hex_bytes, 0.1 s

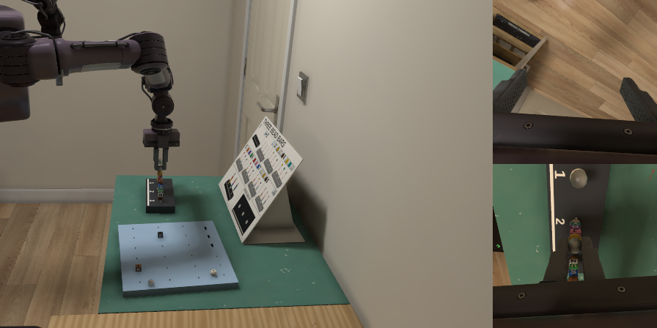R -225 645 1595, -1 100 0, 95 1 30, 15. L -644 445 1842, 0 100 0, -61 0 79, 110. Base. Camera 764, 3 36 93, 100 -8 0

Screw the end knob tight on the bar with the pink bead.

8007FF8007F3803AA5EBA800800800800800800000800800800
